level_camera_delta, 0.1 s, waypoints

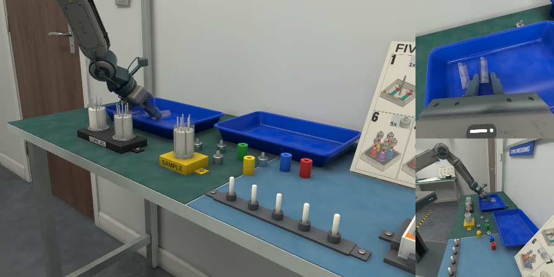R -160 285 1092, 54 72 44, 62 1 -79, 26. Base. Camera 304, 1 31 95, 100 -2 0

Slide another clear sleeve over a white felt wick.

R499502500499501500500 B499500500
